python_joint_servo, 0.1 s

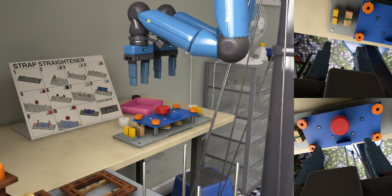R joints -46 1 112 0 -114 63, 324 36 206, 0 0 -100, -29 -96 0, 72. L joints 0 -14 127 0 -113 -17, 337 218 206, 0 0 -100, -29 -96 0, 42. Torso joints 786. Base. Camera -185 1143 404, 46 -86 -24, -88 -47 0
right.servo_j([-0.799, 0.022, 1.960, 0.001, -1.983, 1.096])
right.gripper.move(0.072)
left.servo_j([0.004, -0.237, 2.217, -0.004, -1.978, -0.304])
left.gripper.move(0.042)
torso.move(0.786)
base.move(0.000, 0.000, 0.000)

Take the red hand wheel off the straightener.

right.servo_j([-0.801, 0.020, 1.957, 0.000, -1.979, 1.097])
left.servo_j([0.005, -0.240, 2.214, -0.003, -1.972, -0.305])
